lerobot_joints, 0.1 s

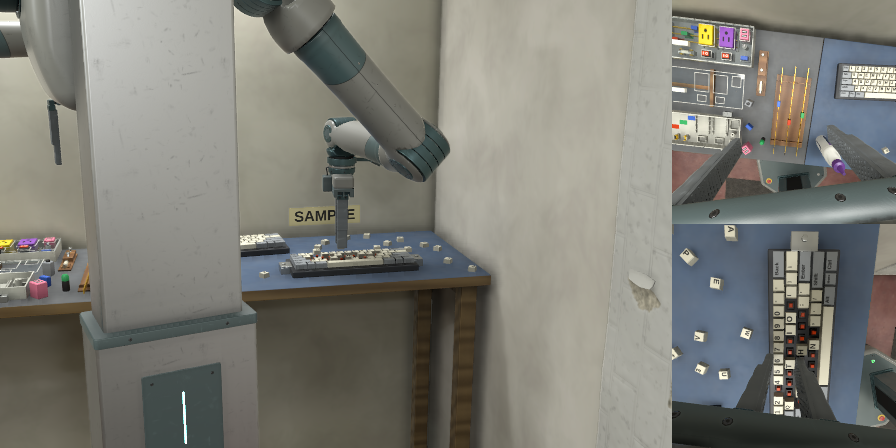R joints -12 44 9 102 45 -93 115, 380 -551 861, 0 0 -100, -92 39 0, 32. L joints 77 14 -87 96 77 -91 81, 568 -17 1074, 0 0 -100, 0 -100 0, 128. Torso joints 916. Base. Camera -1197 268 1334, 87 -44 -24, -45 -89 0
{"right_j1.pos": -11.6, "right_j2.pos": 43.7, "right_j3.pos": 9.1, "right_j4.pos": 102.1, "right_j5.pos": 44.7, "right_j6.pos": -93.3, "right_j7.pos": 114.8, "right_grip.pos": 25, "left_j1.pos": 76.6, "left_j2.pos": 14.0, "left_j3.pos": -86.9, "left_j4.pos": 95.8, "left_j5.pos": 77.0, "left_j6.pos": -91.1, "left_j7.pos": 81.4, "left_grip.pos": 100, "t1.pos": 915.5, "forward.pos": 0.0, "left.pos": 0.0, "turn_left.pos": 0.0}

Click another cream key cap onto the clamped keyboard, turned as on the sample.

{"right_j1.pos": -3.1, "right_j2.pos": 43.4, "right_j3.pos": 8.4, "right_j4.pos": 90.7, "right_j5.pos": 43.5, "right_j6.pos": -92.9, "right_j7.pos": 116.6, "right_grip.pos": 25, "left_j1.pos": 76.6, "left_j2.pos": 14.0, "left_j3.pos": -86.9, "left_j4.pos": 95.8, "left_j5.pos": 77.0, "left_j6.pos": -91.1, "left_j7.pos": 81.4, "left_grip.pos": 100, "t1.pos": 915.6, "forward.pos": 0.0, "left.pos": -0.1, "turn_left.pos": 0.0}
